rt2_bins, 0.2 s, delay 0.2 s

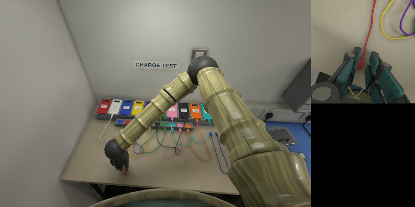R 505 87 852, 12 -2 -99, -11 -99 1, 20. Base. Camera 130 -17 1672, 70 -14 -70, -19 -98 0

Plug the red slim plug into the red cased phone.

0 129 128 120 128 128 129 206 128 128 128
